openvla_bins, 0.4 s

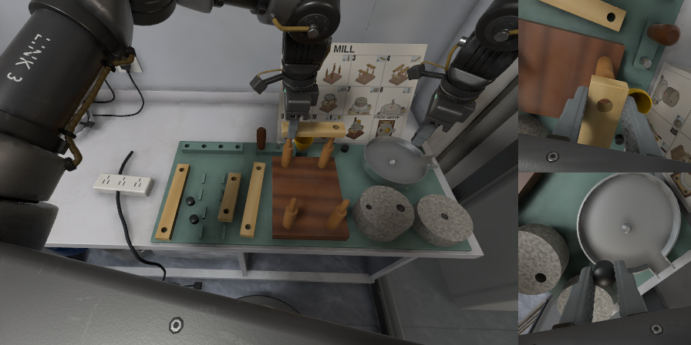R 385 -86 569, -1 57 82, 53 -69 49, 22. L 80 -113 589, 0 57 82, 2 -82 57, 35. Base. Head 12 55. Camera 1379, 0 -57 -82

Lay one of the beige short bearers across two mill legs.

128 128 128 128 128 128 0 129 130 130 128 129 129 0 128 128 128 128 128
